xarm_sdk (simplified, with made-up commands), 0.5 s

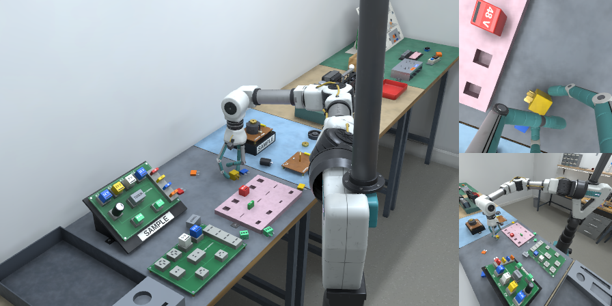R 353 -674 21, 0 0 -100, 81 -59 0, 53, tips 0 41 169, 25 14 200, -25 14 200. Base. Camera 147 977 1118, 12 -85 -52, -99 -13 -2
arm.set_servo_cartesian([352.9, -674.1, 21.1, 179.8, 0.1, 54.1])
arm.set_gripper_position(257)
arm.move_thumb(0.0, 40.7, 169.2)
arm.move_index(25.2, 14.5, 200.0)
arm.move_middle(-25.0, 14.3, 200.0)
base.move(0.0, 0.0, 0.0)

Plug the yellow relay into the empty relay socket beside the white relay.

arm.set_servo_cartesian([352.8, -673.9, 19.3, 179.7, 0.0, 54.1])
arm.set_gripper_position(138)
arm.move_thumb(0.0, 40.0, 169.9)
arm.move_index(15.2, 8.5, 201.0)
arm.move_middle(-15.0, 9.3, 201.0)
